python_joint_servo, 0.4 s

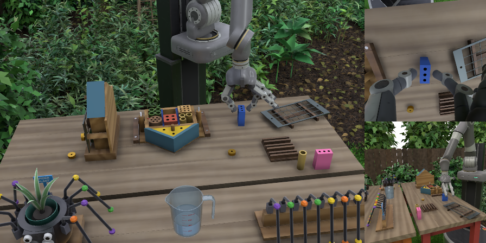R joints -9 22 -32 140 31 29 -111, 393 -112 76, 5 5 -100, 69 72 7, 36, tips 0 -32 176, 30 124 157, 0 28 178, -30 125 157. Torso joints 764. Base. Camera 1219 -1091 863, -64 53 -56, 65 76 -4
arm.servo_j([-0.152, 0.382, -0.563, 2.437, 0.542, 0.506, -1.932])
arm.gripper.move(0.036)
arm.move_thumb(0.000, -0.032, 0.176)
arm.move_index(0.030, 0.124, 0.157)
arm.move_middle(0.000, 0.028, 0.178)
arm.move_ring(-0.030, 0.125, 0.157)
torso.move(0.764)
base.move(0.000, 0.000, 0.000)

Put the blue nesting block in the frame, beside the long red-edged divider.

arm.servo_j([-0.148, 0.384, -0.559, 2.437, 0.547, 0.503, -1.935])
arm.gripper.move(0.021)
arm.move_thumb(0.000, -0.024, 0.176)
arm.move_index(0.030, 0.125, 0.157)
arm.move_middle(0.000, 0.020, 0.178)
arm.move_ring(-0.030, 0.124, 0.156)
